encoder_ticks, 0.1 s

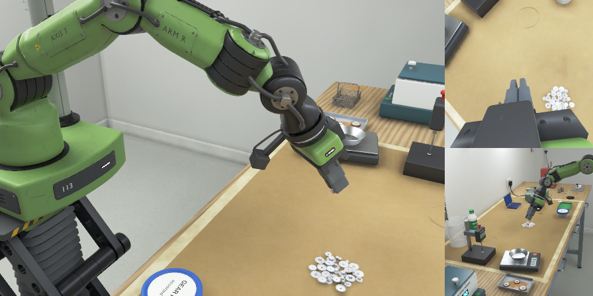R joints -5 56 -7 66 -35 29 -23, 609 155 101, 34 43 -84, 78 -63 0, 6. Torso joints 262. Camera 741 -490 475, -43 79 -44, 88 48 0
1987,2682,1966,2797,1647,2379,1785,6,262

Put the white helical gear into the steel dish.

1905,2657,1968,2856,1705,2322,1816,3,262
